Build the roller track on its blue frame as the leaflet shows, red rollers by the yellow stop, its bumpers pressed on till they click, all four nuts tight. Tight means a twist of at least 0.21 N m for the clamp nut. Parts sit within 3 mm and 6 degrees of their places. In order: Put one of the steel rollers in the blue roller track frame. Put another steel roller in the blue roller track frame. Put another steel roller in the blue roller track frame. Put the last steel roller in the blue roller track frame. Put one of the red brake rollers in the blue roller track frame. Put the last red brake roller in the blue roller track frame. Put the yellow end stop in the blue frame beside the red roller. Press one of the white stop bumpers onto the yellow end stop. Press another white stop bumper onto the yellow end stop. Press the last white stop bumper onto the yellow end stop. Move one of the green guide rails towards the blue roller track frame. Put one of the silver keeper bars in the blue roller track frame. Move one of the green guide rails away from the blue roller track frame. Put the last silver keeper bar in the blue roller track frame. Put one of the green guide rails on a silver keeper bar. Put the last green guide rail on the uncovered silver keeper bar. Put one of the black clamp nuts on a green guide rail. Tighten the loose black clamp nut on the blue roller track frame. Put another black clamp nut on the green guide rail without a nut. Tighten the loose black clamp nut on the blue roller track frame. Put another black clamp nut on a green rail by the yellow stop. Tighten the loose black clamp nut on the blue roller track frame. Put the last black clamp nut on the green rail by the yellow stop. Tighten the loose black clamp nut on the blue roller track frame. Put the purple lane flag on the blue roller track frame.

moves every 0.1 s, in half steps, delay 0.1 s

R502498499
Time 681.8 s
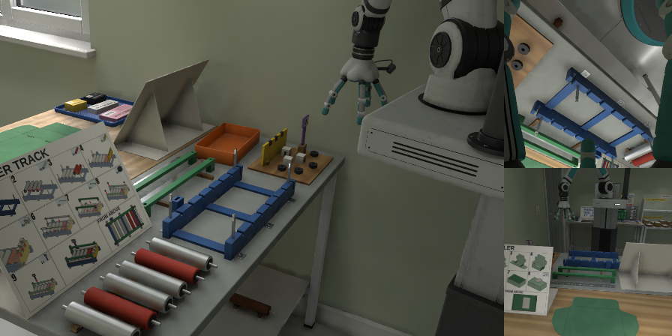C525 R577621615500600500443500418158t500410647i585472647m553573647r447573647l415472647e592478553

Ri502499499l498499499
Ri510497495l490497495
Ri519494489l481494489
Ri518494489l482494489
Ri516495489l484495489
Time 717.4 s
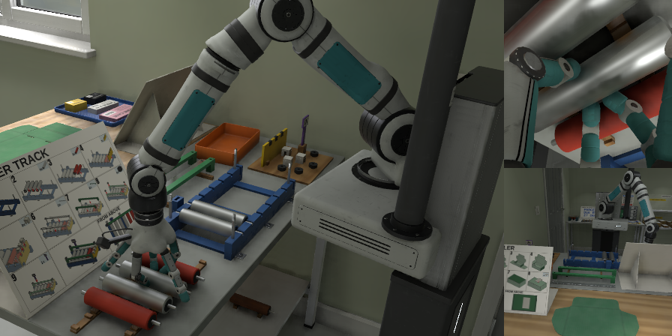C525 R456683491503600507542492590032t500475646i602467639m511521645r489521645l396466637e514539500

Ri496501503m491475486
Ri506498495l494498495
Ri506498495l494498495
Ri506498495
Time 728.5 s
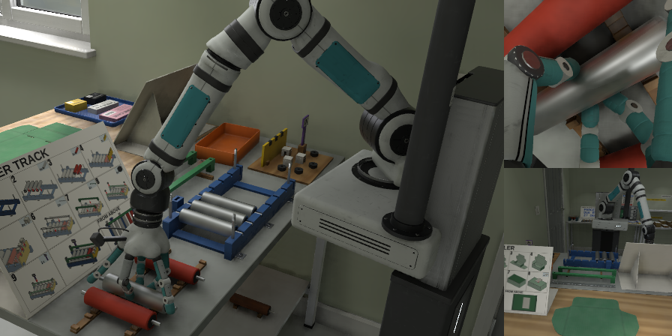C525 R450684478491597480541522588033t500474645i598468641m511521645r488521645l398467638e513539502

Ri506498495
Ri506498495
Ri506498495
hold
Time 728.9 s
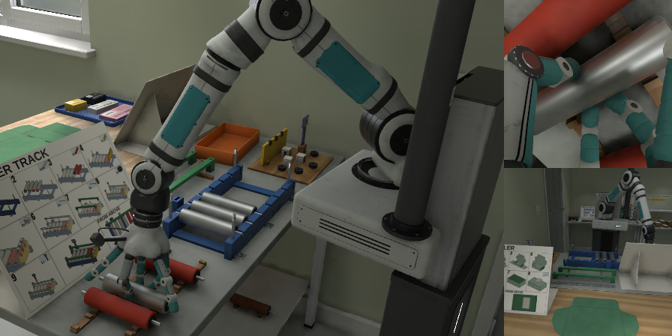C525 R450684478491597480541522588033t500474645i603467638m511521645r488521645l389464630e513539502

hold
hold
hold
R503484500
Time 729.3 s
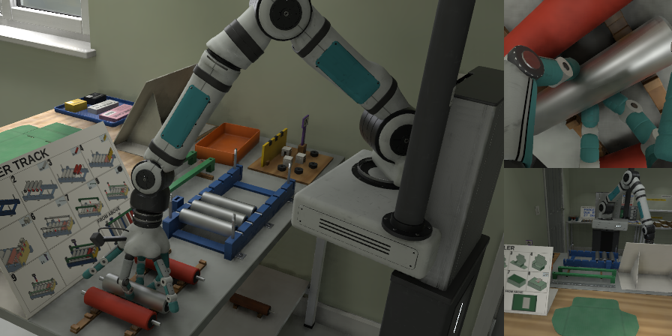C525 R450684478491597480541522588033t500474645i608465634m511521645r488521645l389464630e513539502

R503470500
R503456500
R501444502
R501428502
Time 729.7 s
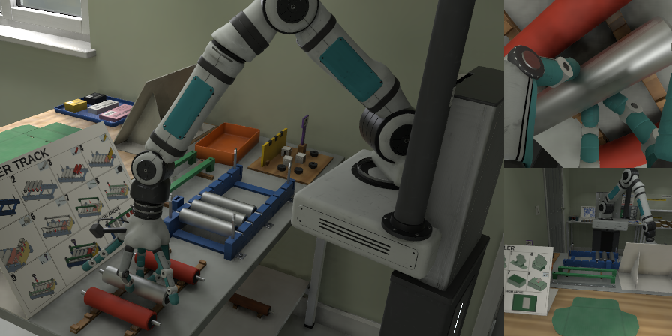C525 R451678478491597480541522588033t500474645i608465634m511521645r488521645l389464630e516536503

R504416505
R512410519
R521412540
R534430565
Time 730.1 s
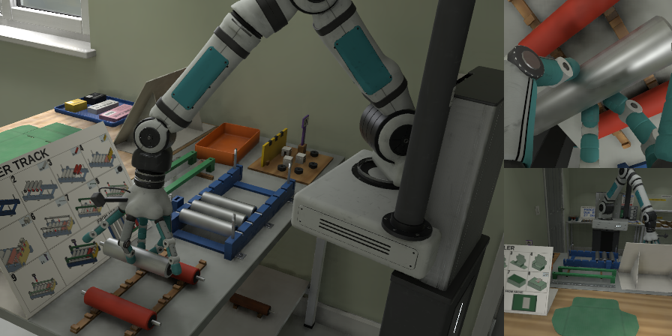C525 R452661481490597480541523588033t500474645i608465634m511521645r488521645l389464630e526527505

R544454585
R548476597
R548486600
R551494600
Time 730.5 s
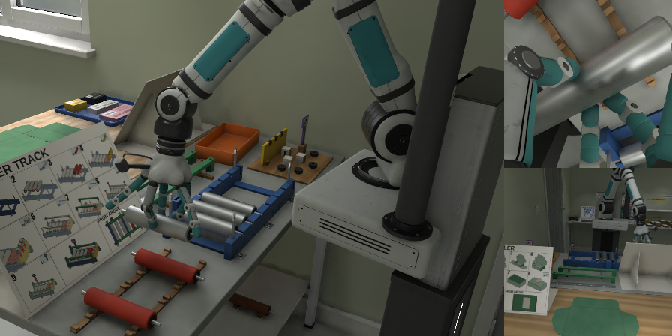C525 R459652497490597479541523588033t500474645i608465634m511521645r488521645l389464630e538519513

R551496600
R551498600
R551498600
R551498600
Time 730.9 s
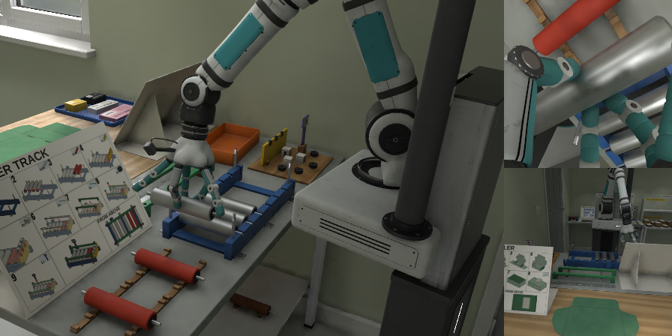C525 R470652521490597479541523588033t500474645i608465634m511521645r488521645l389464630e544516520

R551498600
R552500602
R552500602
R549504601
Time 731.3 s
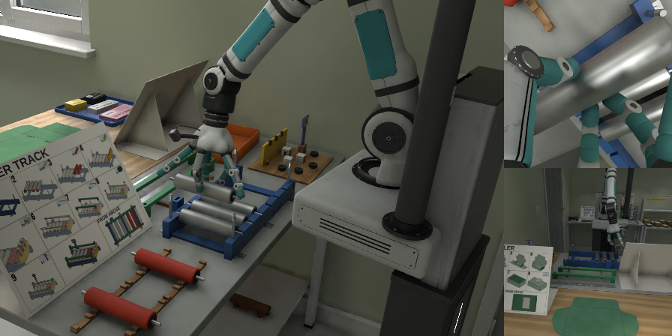C525 R481652543490597479541523588033t500474645i608465634m511521645r488521645l389464630e549515527

R549506601
R551512600
R550518598
R548530597
